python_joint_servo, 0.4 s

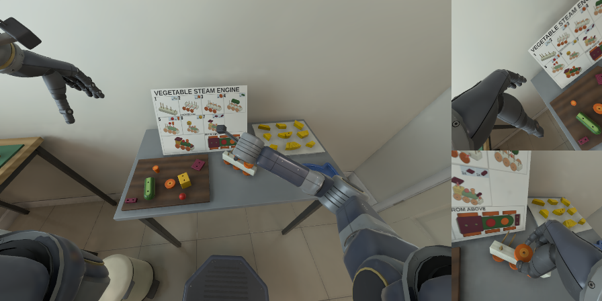R joints 21 57 -75 102 18 -98 98, 522 -41 89, 17 26 -95, 85 -53 1, 23, tips 15 20 124, 14 70 125, 7 45 62, -10 42 56, -22 41 51. L joints 74 95 -43 91 84 -102 16, 452 387 358, 0 0 -100, -100 0 0, 96, tips 15 12 123, 21 -106 124, 4 -106 125, -13 -107 122, -28 -104 102. Torso joints 579. Base. Camera 112 4 578, 66 2 -75, 3 -100 0
right.servo_j([0.371, 0.996, -1.302, 1.782, 0.317, -1.716, 1.719])
right.gripper.move(0.023)
right.move_thumb(0.015, 0.020, 0.124)
right.move_index(0.014, 0.070, 0.125)
right.move_middle(0.007, 0.045, 0.062)
right.move_ring(-0.010, 0.042, 0.056)
right.move_little(-0.022, 0.041, 0.051)
left.servo_j([1.283, 1.655, -0.751, 1.594, 1.471, -1.773, 0.284])
left.gripper.move(0.096)
left.move_thumb(0.015, 0.012, 0.123)
left.move_index(0.021, -0.106, 0.124)
left.move_middle(0.004, -0.106, 0.125)
left.move_ring(-0.013, -0.107, 0.122)
left.move_little(-0.028, -0.104, 0.102)
torso.move(0.579)
base.move(0.000, 0.000, 0.000)

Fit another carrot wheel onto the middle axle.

right.servo_j([0.371, 0.984, -1.313, 1.774, 0.303, -1.704, 1.723])
right.gripper.move(0.007)
right.move_thumb(0.016, 0.039, 0.120)
right.move_index(0.017, 0.052, 0.120)
right.move_little(-0.021, 0.041, 0.052)
